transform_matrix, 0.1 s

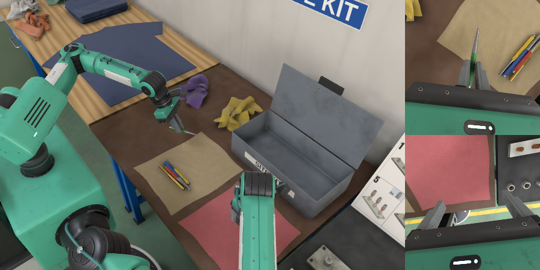R 426 -391 156, 0 0 -100, 0 -100 0, 110. L 545 111 102, 22 -34 -91, -87 -49 -2, 11. Base. Camera 49 -682 1012, 43 56 -71, 78 -62 -2
right matrix: 1.000 0.000 -0.003 0.426 0.000 -1.000 0.002 -0.391 -0.003 -0.002 -1.000 0.156; gripper: 0.110
left matrix: 0.446 -0.869 0.215 0.545 -0.799 -0.495 -0.341 0.111 0.403 -0.020 -0.915 0.102; gripper: 0.011
base: 0.000 0.000 0.000

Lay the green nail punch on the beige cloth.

right matrix: 1.000 0.000 -0.001 0.426 0.000 -1.000 0.001 -0.391 -0.001 -0.001 -1.000 0.155
left matrix: 0.319 -0.936 0.151 0.510 -0.858 -0.353 -0.374 0.081 0.403 -0.010 -0.915 0.094; gripper: 0.005
